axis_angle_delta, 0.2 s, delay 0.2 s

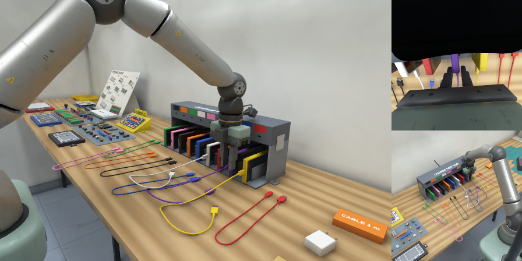R 597 -154 52, 0 0 -100, 0 -100 0, 20. Base. Camera 89 -596 344, 63 73 -28, 76 -65 1

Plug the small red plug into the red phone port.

position: -0.6 -0.5 1.5
base: 0.0 0.0 0.0
